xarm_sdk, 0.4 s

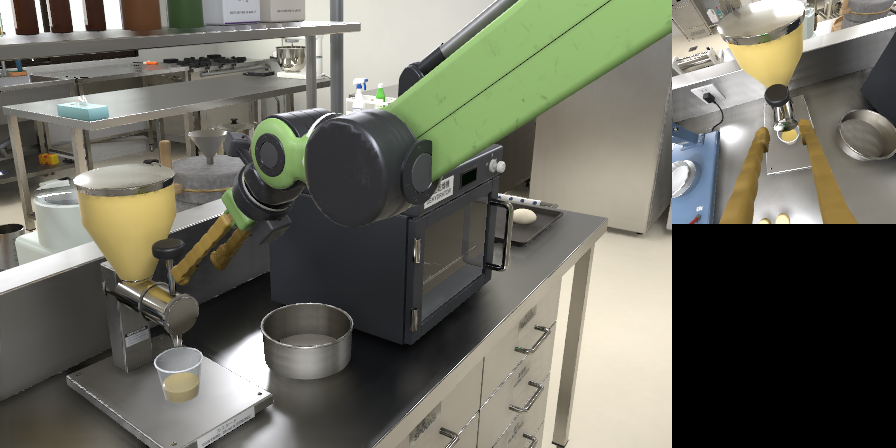R 441 -485 250, 46 -55 -70, -77 -64 0, 45. Camera 389 304 577, -14 -93 -33, -99 15 0
arm.set_servo_cartesian([441.1, -484.8, 250.1, 179.7, -45.5, -49.9])
arm.set_gripper_position(401)

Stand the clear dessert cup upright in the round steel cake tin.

arm.set_servo_cartesian([445.5, -489.8, 155.8, 179.9, -45.0, -50.1])
arm.set_gripper_position(848)
